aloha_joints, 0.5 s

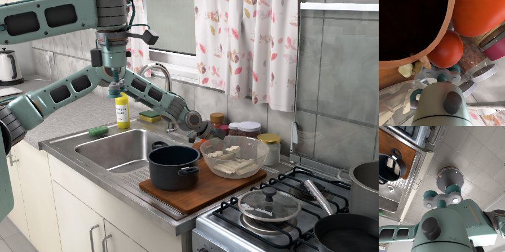R joints 154 -12 28 61 -68 -92 99, 456 49 383, 0 0 -100, 0 -100 0, 40. L joints 121 40 -1 70 -4 5 95, 717 614 35, 77 23 -59, 33 65 68, 40. Torso joints 642. Camera 679 -817 603, -7 94 -32, 100 7 -3
[2.109, 0.701, -0.019, 1.217, -0.078, 0.084, 1.660, 1.00, 2.687, -0.216, 0.490, 1.057, -1.194, -1.610, 1.724, 1.00, 0.642]

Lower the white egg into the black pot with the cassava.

[2.106, 0.701, -0.018, 1.213, -0.078, 0.082, 1.661, 0.00, 2.685, -0.216, 0.491, 1.056, -1.193, -1.611, 1.724, 1.00, 0.642]
